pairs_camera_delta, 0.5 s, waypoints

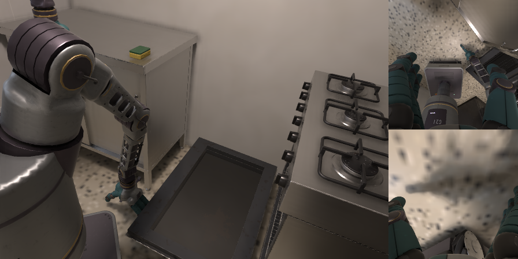R -390 483 1567, -12 80 59, 90 33 -27, 202, tips 0 -151 212, 37 164 206, 0 164 206, -37 164 206. L -594 -241 1163, -8 81 58, 94 -14 32, 202, tips 0 120 232, 37 -117 234, 0 -117 234, -37 -117 234. Camera 1386, 8 -81 -58

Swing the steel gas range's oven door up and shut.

R: position x=+4 y=+3 z=+4 rotation rx=+0.8 ry=+0.3 rz=+0.0 thumb thumb_x=+0 thumb_y=+0 thumb_z=+0 middle middle_x=+0 middle_y=-1 middle_z=+0 ring ring_x=+0 ring_y=+0 ring_z=+0 | L: position x=+0 y=+0 z=+0
